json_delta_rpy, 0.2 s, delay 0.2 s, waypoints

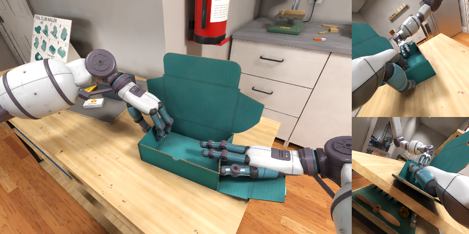R 637 -205 -24, -9 48 -87, -6 87 48, 35, tips 74 128 92, 38 178 119, 6 189 126. L 638 58 42, 2 -24 -97, -5 97 -24, 13, tips 22 -43 152, 30 -76 154, 6 -77 154. Base. Camera 299 -211 441, 68 39 -62, 47 -88 -3

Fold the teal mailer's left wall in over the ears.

{"right": {"position": {"x": -1.0, "y": -0.8, "z": -9.6}, "rotation": {"roll": -1.9, "pitch": 0.4, "yaw": -0.5}, "grip": 0.18, "thumb": {"thumb_x": 1.1, "thumb_y": -0.5, "thumb_z": 0.0}, "index": {"index_x": 1.0, "index_y": -4.8, "index_z": 5.7}, "middle": {"middle_x": -3.0, "middle_y": -4.1, "middle_z": 4.1}}, "left": {"position": {"x": 8.6, "y": 0.1, "z": -0.7}, "rotation": {"roll": -0.3, "pitch": 0.1, "yaw": 0.0}, "grip": 0.00, "thumb": {"thumb_x": 0.0, "thumb_y": -5.4, "thumb_z": -1.0}, "index": {"index_x": 0.0, "index_y": 3.0, "index_z": 0.0}, "middle": {"middle_x": 0.1, "middle_y": 1.0, "middle_z": -0.3}}, "base": {"forward": 0.0, "left": -0.3, "turn_left": 0.0}}
